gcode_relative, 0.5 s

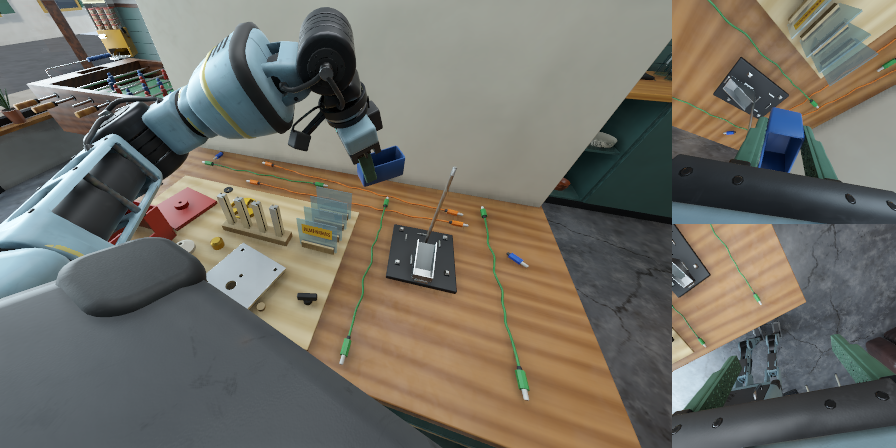R 378 -281 406, -1 0 -100, 0 -100 0, 110. L 527 211 267, 38 -15 -91, 64 75 15, 39. Base. Head 32 45. Camera 153 43 522, 60 37 -71, 53 -85 0

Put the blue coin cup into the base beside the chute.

T1 G91 G1 X-0.5 Y0.2 Z0.3 A0.1 B0.1 C0.3 S110.0
T2 G91 G1 X91.9 Y-56.9 Z14.2 A2.2 B6.2 C-18.7 S0.7
